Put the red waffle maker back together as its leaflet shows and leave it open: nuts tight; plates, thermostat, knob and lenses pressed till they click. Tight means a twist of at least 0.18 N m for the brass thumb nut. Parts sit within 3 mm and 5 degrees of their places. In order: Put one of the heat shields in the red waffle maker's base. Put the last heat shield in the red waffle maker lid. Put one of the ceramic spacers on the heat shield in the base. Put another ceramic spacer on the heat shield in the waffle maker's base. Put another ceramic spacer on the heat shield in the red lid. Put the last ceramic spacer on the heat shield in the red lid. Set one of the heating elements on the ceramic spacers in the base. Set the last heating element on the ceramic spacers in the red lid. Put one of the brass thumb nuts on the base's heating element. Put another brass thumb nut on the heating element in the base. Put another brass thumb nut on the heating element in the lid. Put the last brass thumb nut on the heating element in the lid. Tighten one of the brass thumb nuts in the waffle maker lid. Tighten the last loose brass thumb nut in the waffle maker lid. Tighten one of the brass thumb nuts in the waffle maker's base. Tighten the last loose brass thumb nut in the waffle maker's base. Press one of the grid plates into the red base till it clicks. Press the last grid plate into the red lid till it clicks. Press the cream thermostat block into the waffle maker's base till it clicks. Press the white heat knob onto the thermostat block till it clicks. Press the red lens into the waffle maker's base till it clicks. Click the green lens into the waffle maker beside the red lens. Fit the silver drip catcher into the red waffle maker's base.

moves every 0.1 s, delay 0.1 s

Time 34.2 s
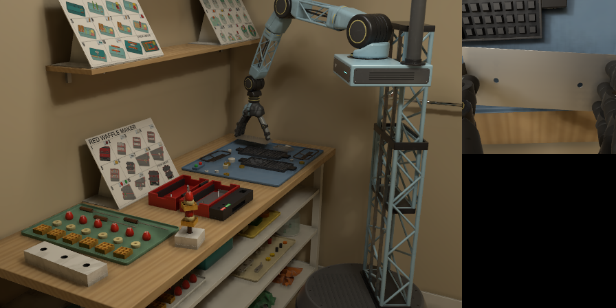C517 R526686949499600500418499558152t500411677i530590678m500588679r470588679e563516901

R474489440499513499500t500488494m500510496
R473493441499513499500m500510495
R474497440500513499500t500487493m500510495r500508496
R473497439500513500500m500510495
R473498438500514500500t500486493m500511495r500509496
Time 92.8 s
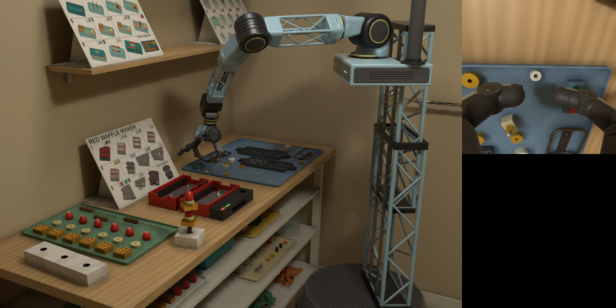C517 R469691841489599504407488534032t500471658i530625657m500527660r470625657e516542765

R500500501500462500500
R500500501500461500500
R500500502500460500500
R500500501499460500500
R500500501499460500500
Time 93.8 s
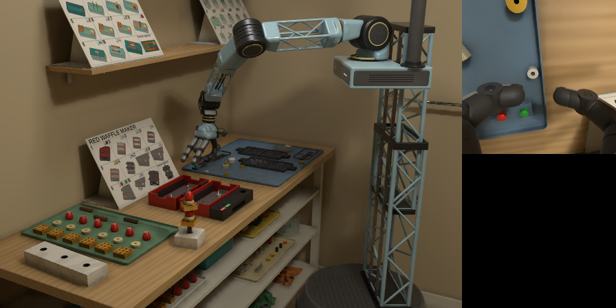C517 R469691842494599490453488413032t500471658i530625657m500527660r470625657e515549770

R500501500500461500500
R500501499500461499500
R499501501500460500500
R499499501499460500500
R500500500500460500500
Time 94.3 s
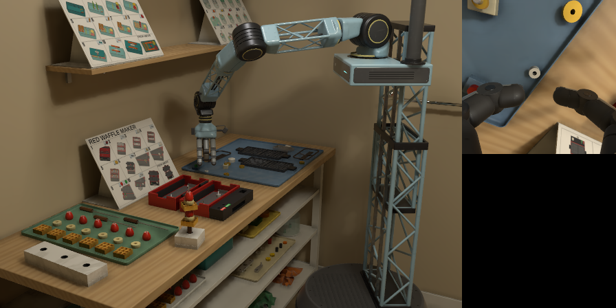C517 R469691842502599488521488403032t500471658i530625657m500527660r470625657e515552772

R500501499500461500500
R500500499500461500500e502508495
R500499500500460500500
R500500500500460500500
R499501499500460500500
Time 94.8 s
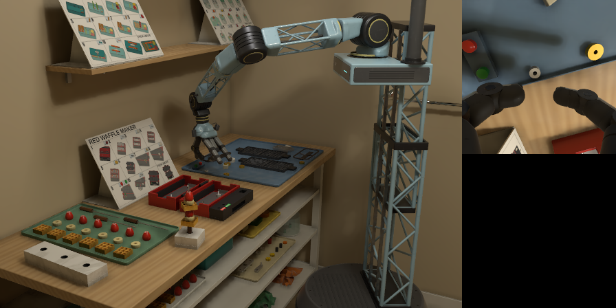C517 R469691842509599492580488441032t500471658i530625657m500527660r470625657e516555770

R500501500500460500500
R500500499501460500500
R501499499501461500500
R500499499500461500500
R500500500500460500500
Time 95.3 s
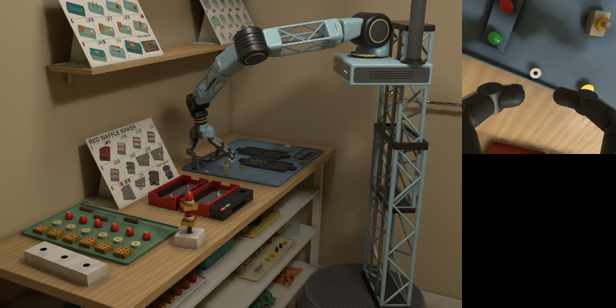C517 R469691842512599501599488508032t500471658i530625657m500527660r470625657e517555766

R500501500500460500500
R501500499501460500500
R501499500501460500500
R500501500500462500500
R501505500500465500500e501499496
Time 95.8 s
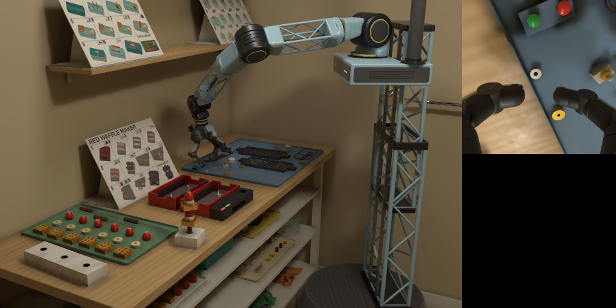C517 R469691842508599509570488571032t500471658i530625657m500527660r470625657e518552763

R501512500500472500500
R501518500500483500500
R500516500500493500500
R500509500
hold
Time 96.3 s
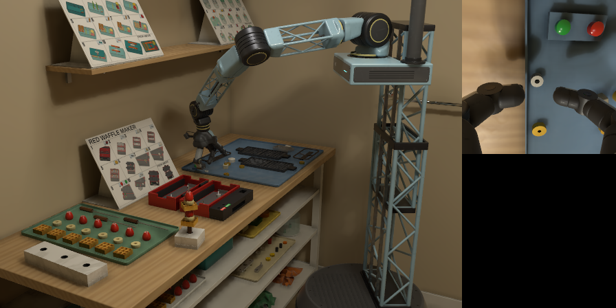C517 R469698842506599510547488587032t500471658i530625657m500527660r470625657e518555763

hold
hold
R500507501t500503500m500497500
R500513501t500505500m500495500
R501517501
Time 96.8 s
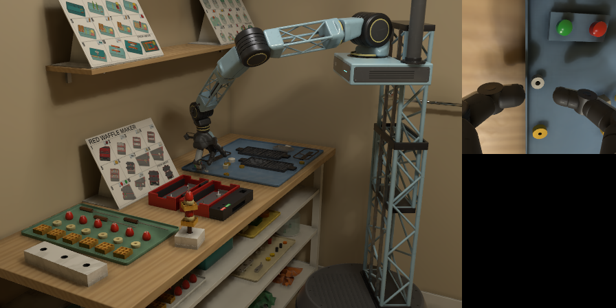C517 R469701842506599511548488587028t500474658i530625657m500524660r470625657e518557764

R499514501m500495500
R500509500t500503500m500495500
Rm500495500
Rt500501502m500495500
Rt500501502m500495500
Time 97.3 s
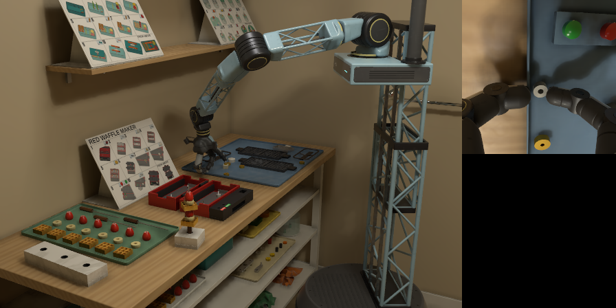C517 R469704841506599510547488587015t500479655i530625657m500517660r470625657e518560765

R502503503t500501502m500495500
Rt500502502m500495500
Rt500502502m500495500
Rt500503502m500495500
R501504501t500503502m500500499
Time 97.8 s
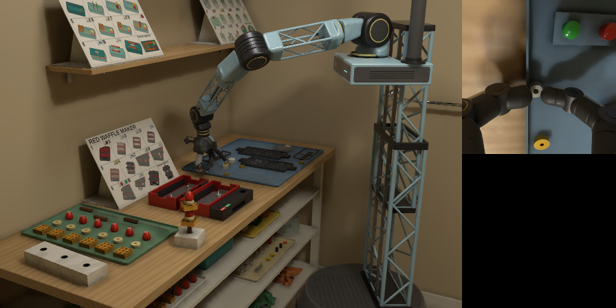C517 R469703842505599510548489587008t500480656i530625657m500512661r470625657e518559765

Rt500503502m500500499
Rt500503502
R502504502t500503502
R502502502t500503501
R502499503t500504501
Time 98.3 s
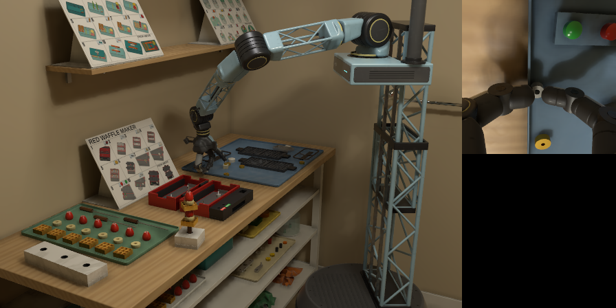C517 R469703841505599510548489587007t500483657i530625657m500513661r470625657e518559765

R502491503t500504501
R500481499501499500500t500504501
R496471487501496500500t500504501
R493467474500492500500t500504500
R489471460500488500500t500500499m500497499
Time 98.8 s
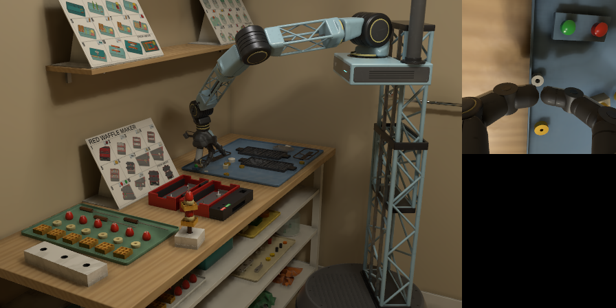C517 R468693837505599511543488590000t500489658i530625657m500512660r470625657e519551759

R486478450500485499500t500503497i500497503m500491496r500495504
R485486444500484499500t500506496i500493506m500487493r500493506
R484492442500483499500t500507496i500492506m500487493r500492506e516495467
R484495442500483500500t500504498i500492506m500493496r500492506e517497468
R484496442500483500500t500500501i500492506m500499500r500492506e516499471
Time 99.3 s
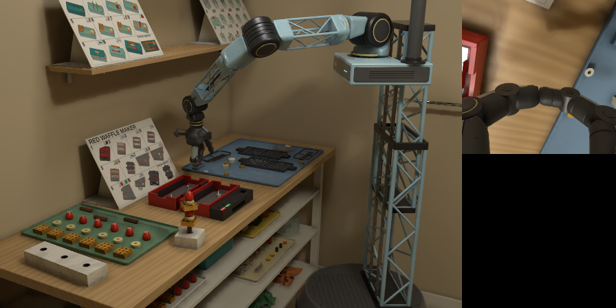C517 R460686810502599512516488598000t500490657i530616664m500508659r470616664e527545742

R485497442500483500500t500499500i500492505m500501500r500492505e516499473
R485499443499483500500i500492505r500492505e515503476
R485500448499484500500m500499499e514502480
R489506456500487500500i500499501r500499501
R493514472500492500500t500502499i500502499m500496498r500503499
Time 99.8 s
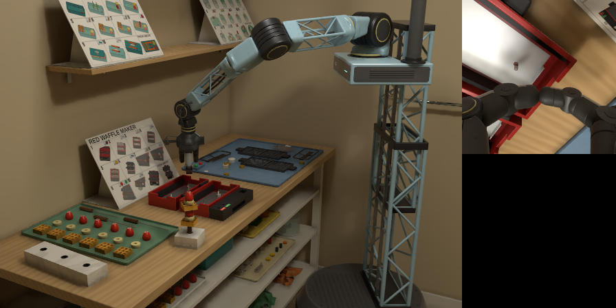C517 R453686782499599512488488598000t500488657i530607670m500509659r470607670e534547730

R496515487499496500500t500505497i500501499m500491495r500502499
R499511498499499500500t500506497i500494504m500491495r500493504
R500504500t500502500i500492505m500498499
Rt500499500i500492505m500501500r500492504
Rt500499500i500499500r500499500
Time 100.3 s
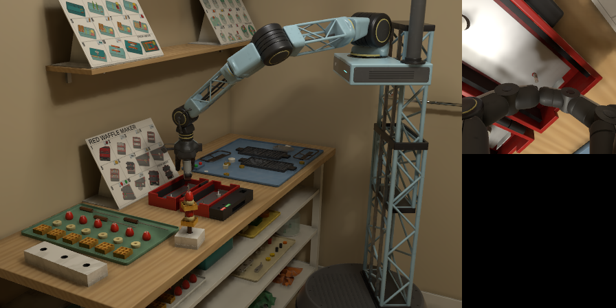C517 R452690779498599512484488598000t500489657i530602674m500509659r470602673e534550730

R500498501i500503498r500503498
R501490504500503500500t500496500i500509494m500504500r500509495
R502483508500509500500t500488502i500516489m500512501r500514492
R504484518500520500500t500483501i500518487m500517501r500516489
R508492529500530500500i500515489m500514501r500515489
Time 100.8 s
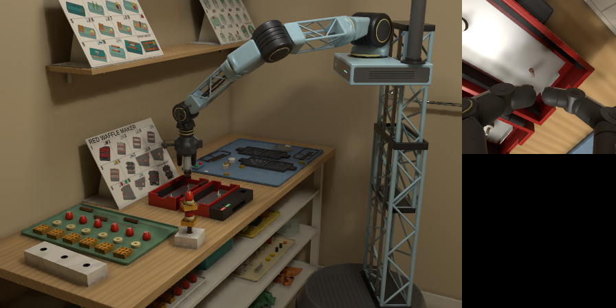C517 R453685782500599512498488599017t500479658i530616664m500519660r470615665e534547731

R510498537500536500500i500508494r500510492
R510501538500539500500i500504497m500503500
R510502539500540500500t500499500
R511503538500540499500
R511502539500540499500m500499500
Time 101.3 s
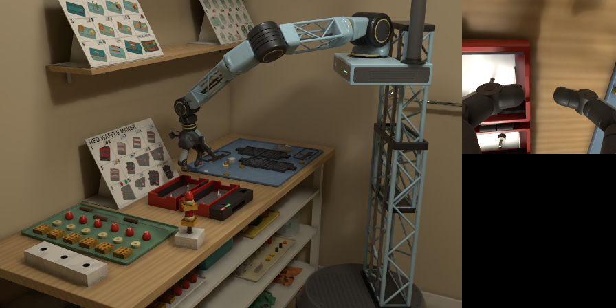C517 R458686801507599509561488578033t500471658i530625657m500527660r470625657e529549739

R510502539500540500500
R510502539500540500500
R511502539500540500500
R511502539500540500500e488507526
R511503539500540500500e490507525
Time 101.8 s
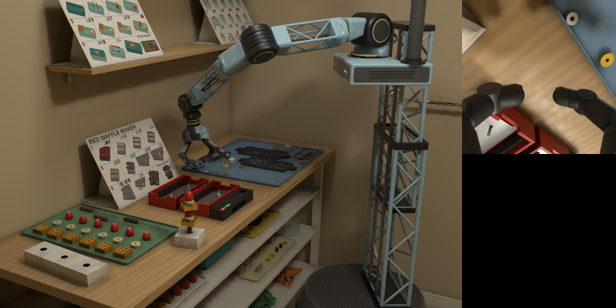C517 R464687821512599502598488518032t500471658i530625657m500526660r470625657e522552751

R511503539500539500500
R511505539500539500500
R511512536500537500500
R510519531500532500500
R506523520500520500500
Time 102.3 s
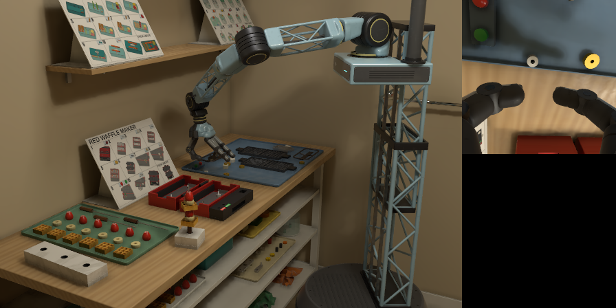C517 R469692839511599494588488453032t500471658i530625657m500526660r470625657e517556766

R503521509500509500500
R501514502
hold
hold
hold
R500507500t500503500m500497500
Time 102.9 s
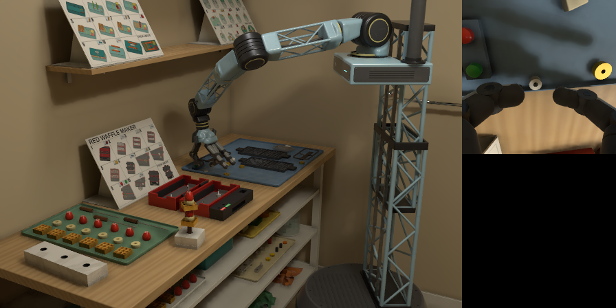C517 R470697842510599493584488447032t500471658i530625657m500526660r470625657e516560770

R500515500501500501500t500505500m500495500
R500519501501500502500m500495500
R500516501501499502500t500504500m500495500
R501509502t500503500m500495500
Rt500503500m500495500
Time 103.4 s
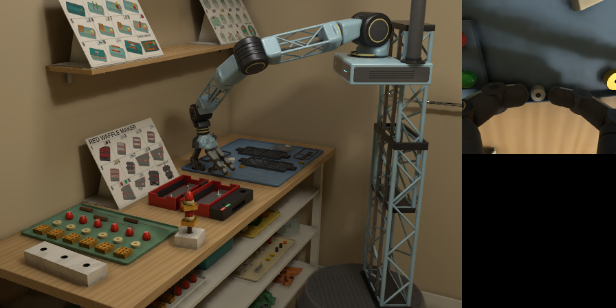C517 R470705842508599495584490447020t500476658i530625657m500519660r470625657e517565771

Rt500503500m500495500
R500500500t500504500m500495500
Rt500504500m500495500
Rt500504500m500495500
Rt500501499m500498499
